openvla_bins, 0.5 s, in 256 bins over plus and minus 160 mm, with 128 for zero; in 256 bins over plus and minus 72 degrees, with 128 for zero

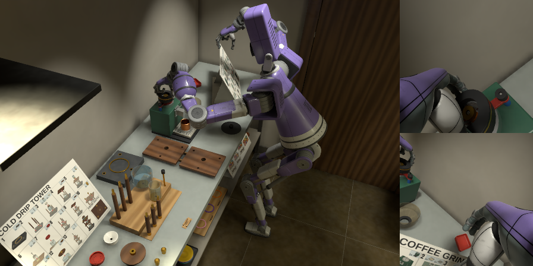R 153 -512 2087, -1 77 64, -97 -16 19, 61, tips 15 9 125, 24 84 125, 7 85 126, -10 41 66. L -190 -212 1957, -1 78 63, 88 30 -36, 80, tips 15 0 124, 24 -95 125, 6 -94 125, -10 -40 66. Base. Camera 1313, 1 -77 -64

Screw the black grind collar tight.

128 128 128 128 128 128 161 128 128 128 128 128 128 128 128 128 128 128 128 127 129 128 127 210 195 202 128 128 128 128 130 128 129 128 128 128 128 128 128 128 128
